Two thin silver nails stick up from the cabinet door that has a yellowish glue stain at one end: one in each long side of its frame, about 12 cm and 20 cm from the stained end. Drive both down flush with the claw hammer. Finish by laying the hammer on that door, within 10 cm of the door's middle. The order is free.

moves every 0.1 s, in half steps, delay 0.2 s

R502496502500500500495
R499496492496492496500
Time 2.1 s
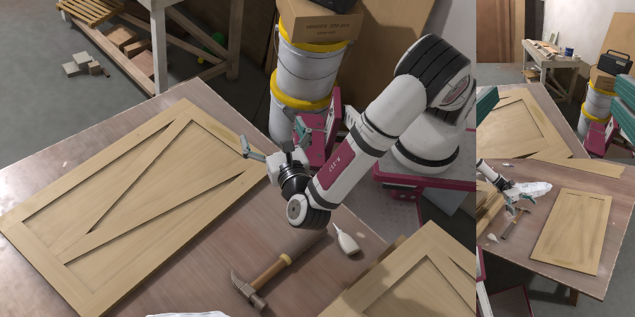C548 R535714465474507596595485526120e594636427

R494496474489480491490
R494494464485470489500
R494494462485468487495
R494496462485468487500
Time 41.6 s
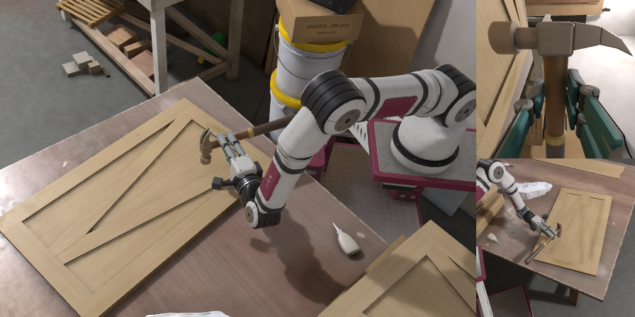C548 R509755492464505593498400505024e559668440

R401494557500496502500
R401494557500494502500
R401494555502492502500
R401492555502492502500
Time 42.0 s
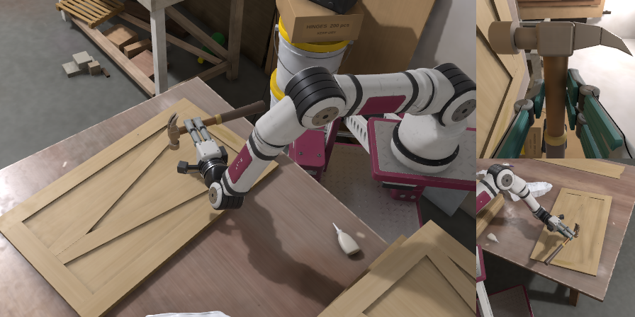C548 R485755506463505593498400505024e551676451

R413494550e477540548
R427494543500494500500
R446492534
R465492520
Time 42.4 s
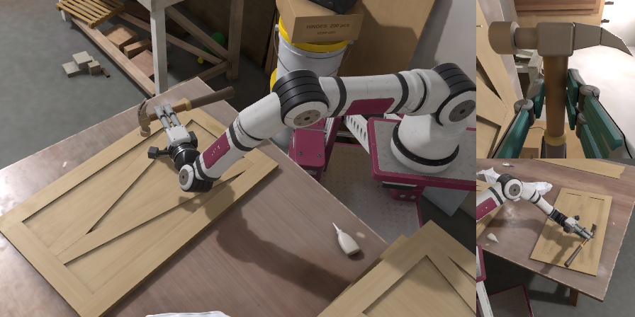C548 R465755517460504591498400504024e546685460

R485494509
R496494504
hold
hold
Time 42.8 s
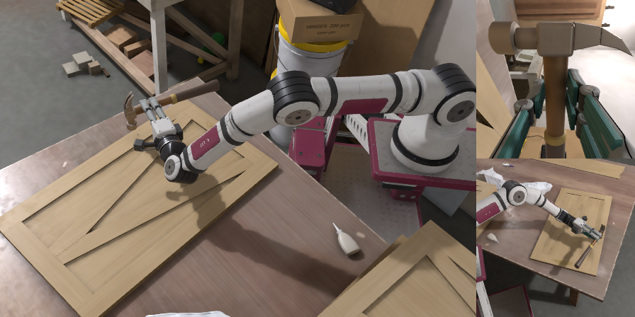C548 R459755521458505591498400504024e545688463

hold
hold
hold
R502494498
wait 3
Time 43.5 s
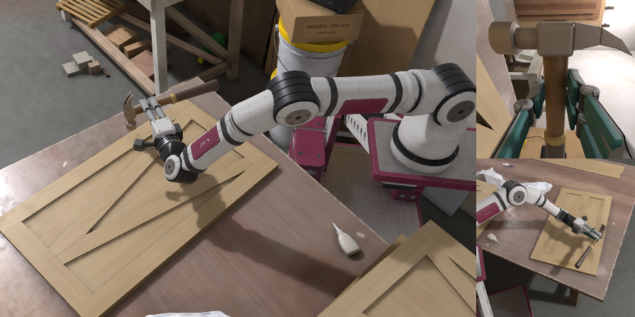C548 R459755520458505591498400504024e545688462

R511516509
R519536517
R521540517
R515524511
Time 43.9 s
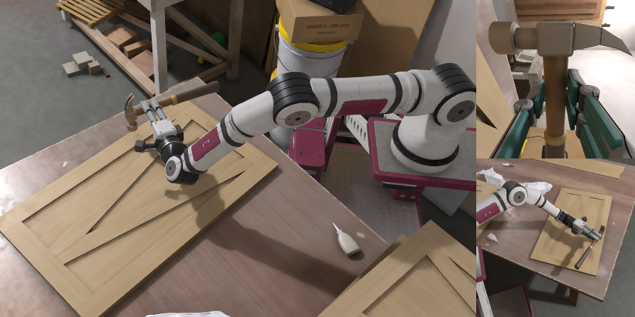C548 R461759522458505591498400504024e545691463

R508508505
hold
hold
hold
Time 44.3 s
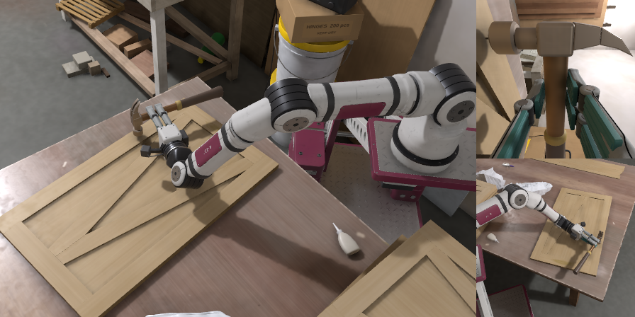C548 R463763523458505591498400504024e545693463

R502500502
R502504502
R502506502
R502494500
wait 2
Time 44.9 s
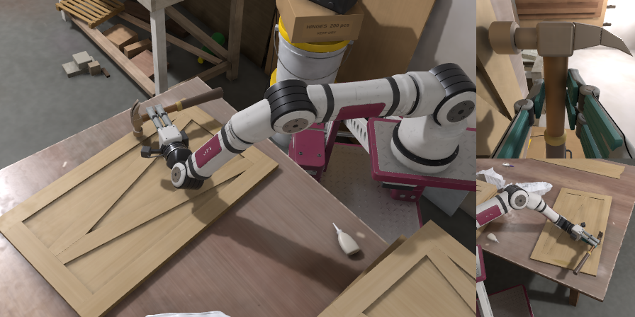C548 R463764524458504591499400504024e544694463

hold
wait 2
R491392521517500509500
R486330531527500512500e512420497
R498480504500500502500e500492504
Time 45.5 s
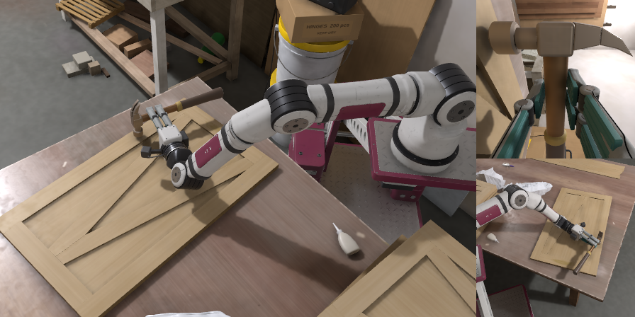C548 R463763524458504591498400503024e545691462

R518668471475500490500e488592505
R507548489498500498500e496536496
R490342531525500510500e510424497
R497450510502500500500e502468504
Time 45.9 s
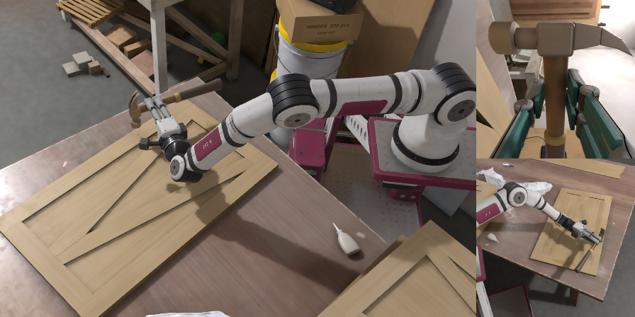C548 R463765523458502591500400503025e545694462

R516648475477502489500e493578509
R507546489500500498500e498534496
R490350529523498511500e508430493
R497446508502498500500e502466498
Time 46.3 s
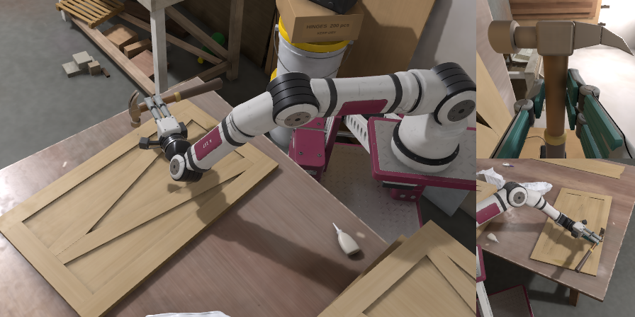C548 R463765523459503591499400503025e544695462

R518646475477502489500e492578505
R507546489500500498500e496536498
R488346529525500512500e510428499
R497450510502500502500e502472500
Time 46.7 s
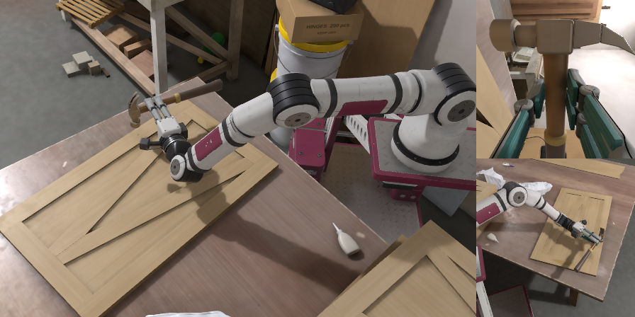C548 R463766523458503591499400503025e545694462

R518648475477502489500e492578507
R507548488500500498500
R486330531525498512500
R481366511508500503500
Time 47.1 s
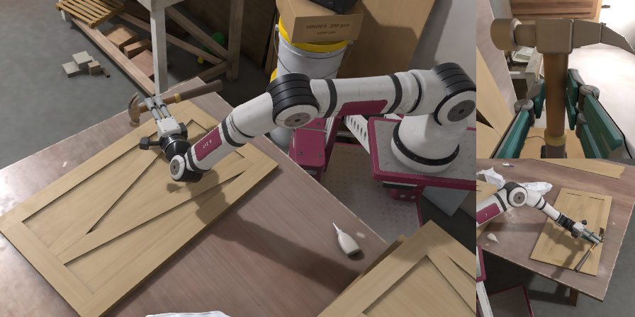C548 R463766523459502591500400502025e545695462

R492528472484502493500e498504504
R496582462483500491500e492540505
R499526490
hold
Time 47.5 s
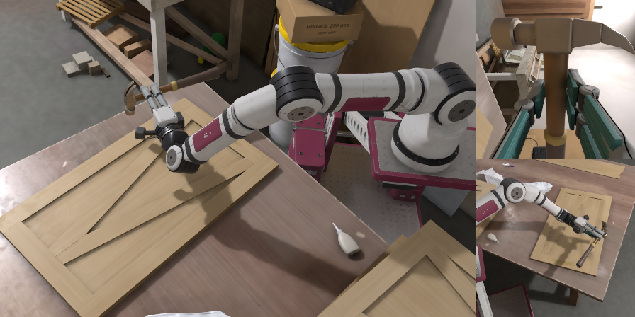C548 R460750523458501591500400501023e546686462

hold
hold
hold
R513434515502500502500
R524404529
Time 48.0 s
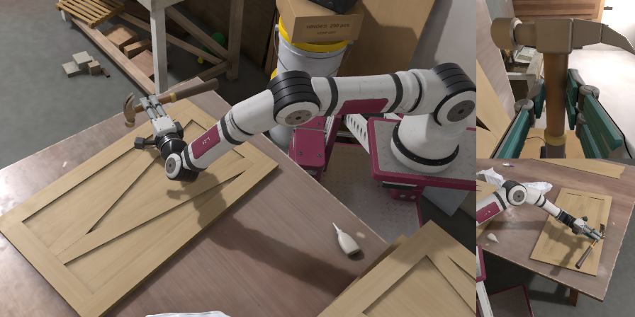C548 R459754522458504591498400503023e545688462

R520544523482500493500
R510692503469502484500e474600534
R504552498496502496500e491534511
R500344504523498513500
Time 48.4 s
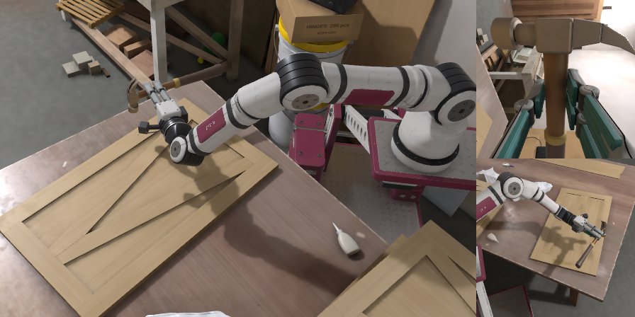C548 R462750526457509590497400509023e546679463

R500450498504498502500
R506644500479502489500e482582527
R506554500498502496500
R500342504525498512500
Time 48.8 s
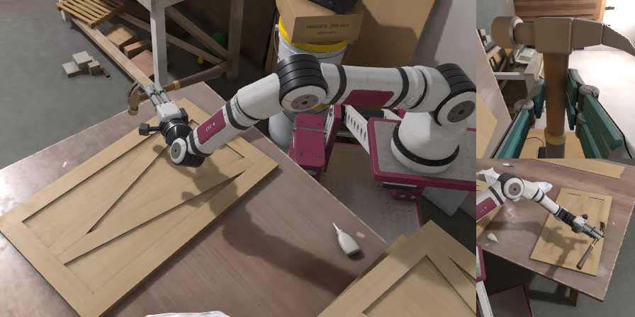C548 R462757526458514590495401513023e544687466

R500448498502498500500
R504646500477502489500e482582527
R504548500498502496500e493530512
R498328504525500512500
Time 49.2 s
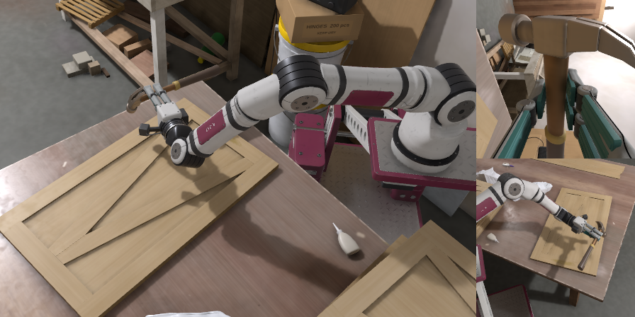C548 R462750526457510590497400509020e546679463

R483364491511500507500
R479530485484502493500
R481576489484500493500
R494524496494498498500
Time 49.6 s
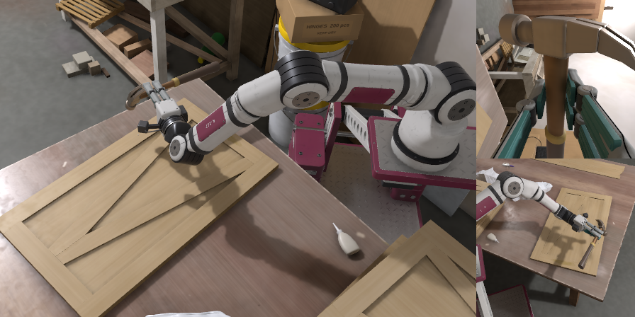C548 R461744525458508590497400508020e547675463

hold
R502494500
R503494492498500498500
R523494458488498493500e510454493
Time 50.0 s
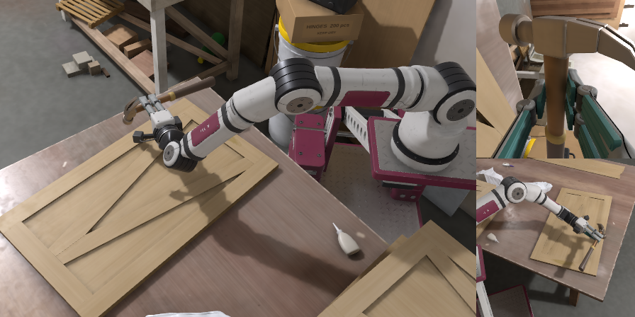C548 R459754524458516589493401515020e546681465

R543490419473496488500
R553490398467494484500
R553492398467496482500
R555496398467496482500
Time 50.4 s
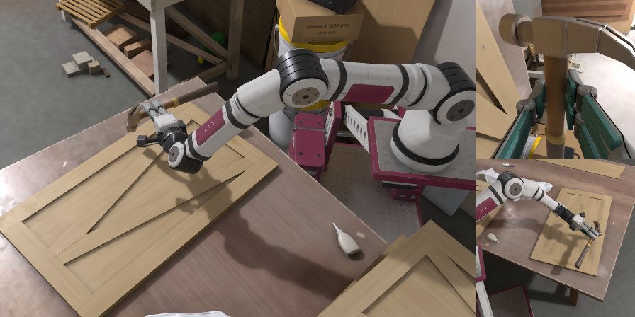C548 R464754512458530585486405527020e550668462

R557496396467496482500e530434506
R559496398467494482500e529440512
R560496400465494480500e529444510
R558498404467496482500e525454510
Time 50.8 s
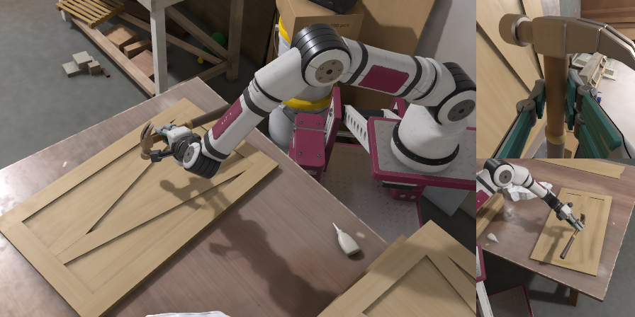C548 R476754490460555573473417548020e557653463

R560500402467496482500
R562502400467494482500
R562500400467494482500
R564502402467494482500
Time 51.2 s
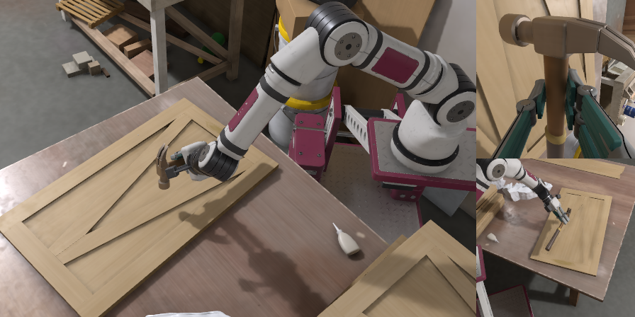C548 R488755468466576555461435565020e562644465

R566504402465494480500
R564504404467494480500
R564506408469492480500
R566506407470490478500
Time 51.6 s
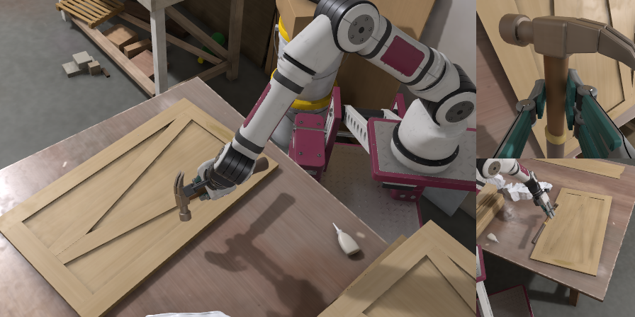C548 R501757447475591533450459576020e564640468

R568506405470488476500e483514523
R564508410472488476500
R565512416474488476500
R557516426477490479500
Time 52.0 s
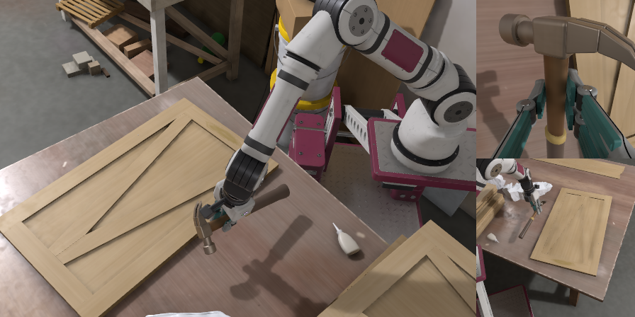C548 R513759429487598514441481578020e563641470

R544522443481492483500
R532526462487494487500
R519526477491496493500
R509520489
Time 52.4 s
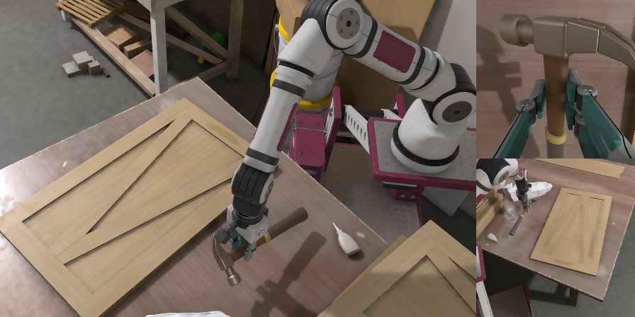C548 R524764414501600498434502575020e558647472

R506514498498500500506
R502516500
R500524502
R496526506
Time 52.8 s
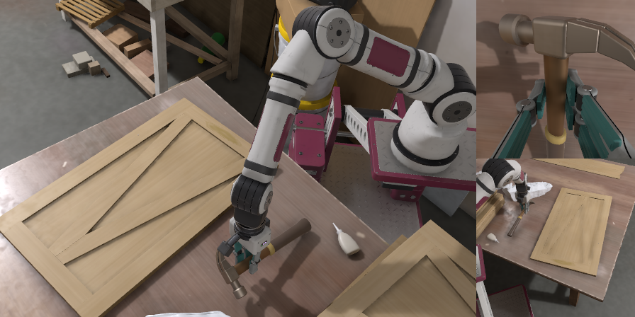C548 R526770410505600495432507573020e556651471

R493520511
R491518513
R495522512
R499516508
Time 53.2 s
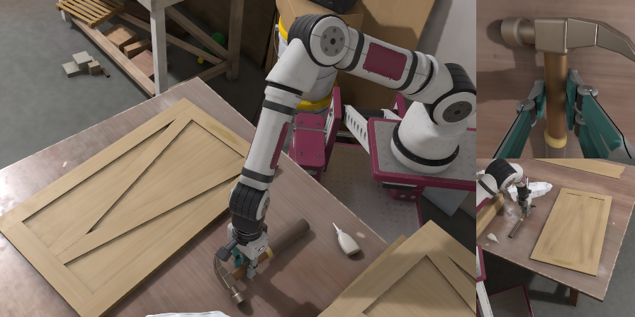C548 R525776411505600494432508573021e553655471

hold
R502498502502498502504
R504498502
hold
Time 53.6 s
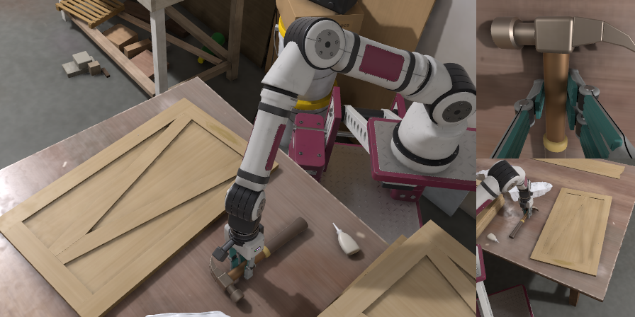C548 R524779412505600494433508574023e552658471

hold
hold
R502492502500500500500
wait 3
R500496500500500500510
R500496500500500500504
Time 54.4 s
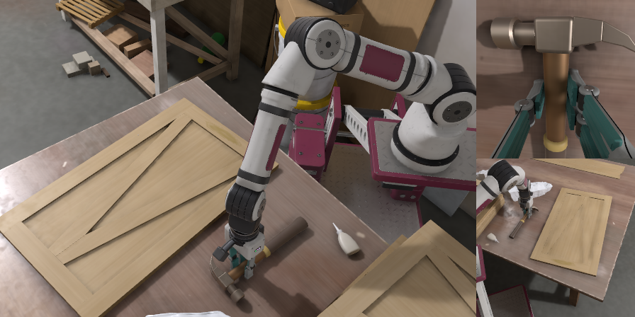C548 R524779413505600494433508574023e552658471

R502498500500500500508
R502498502
R504496502500498500500
hold
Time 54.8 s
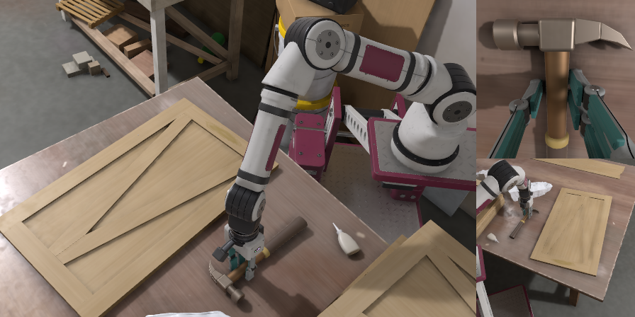C548 R524779412505600494433508574035e552658471

R502498502
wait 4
R496498496
R489500491500502500500
R491502491
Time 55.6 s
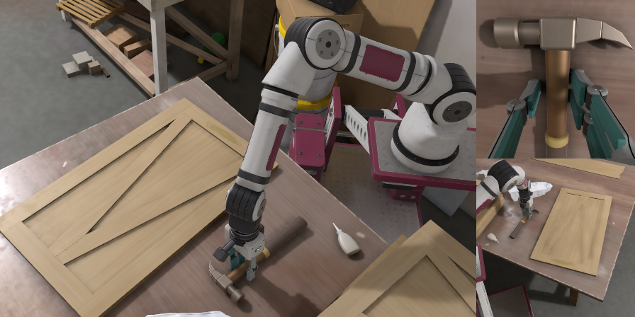C548 R524779413505600494432508573035e552658471

R498504496500500500464
hold
R502504498
hold
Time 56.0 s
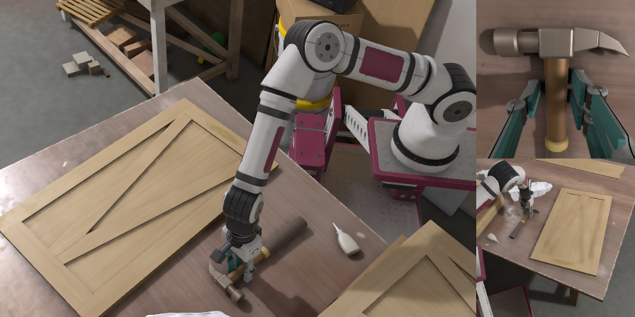C548 R522779412505600495433507574033e552659470

hold
hold
R497474510502500502500
R489446523507500508500
R475430542511500513500
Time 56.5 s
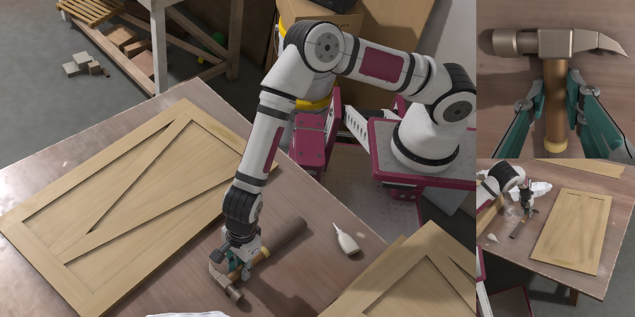C548 R522779412505600495433507574024e552659470

R466434558517500515500
R457444575521500519500
R453454583526500522500
R452460587528500524500
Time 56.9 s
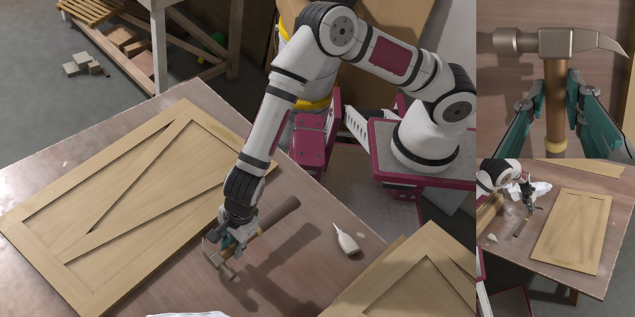C548 R515766424493599507433490573024e559646471

R450462587528500526500
R450462587526500526500
R449466585526500524500
R452470587528500524500
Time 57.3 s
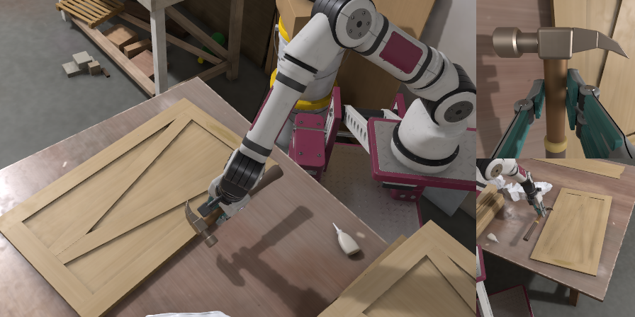C548 R504759443475593526437464569024e564640468

R450470587528500524500e505498488
R451474585526500524500
R452478587526500524500
R451480585528500526500
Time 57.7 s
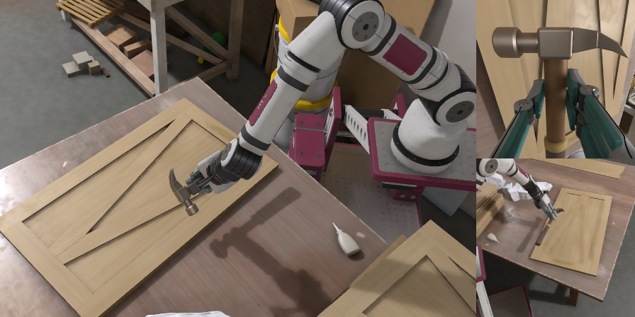C548 R493755462460581543445441560024e566639466

R452480587528500526500
R451482585528500524500e481528489
R452486587528500524500
R450490587528500526500
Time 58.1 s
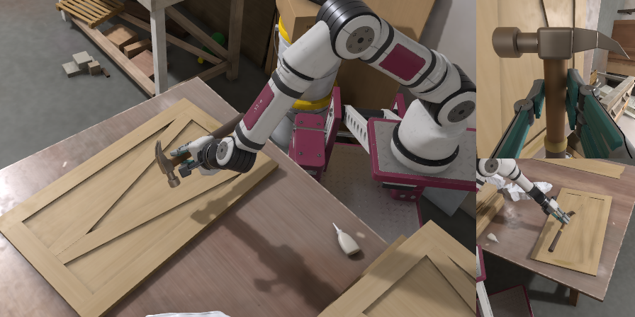C548 R483752480447563557457422546024e563643463

R451492585526500526500
R453492585526500524500e466556500
R454496587528500524500e462566506
R452500587528500526500e460576509
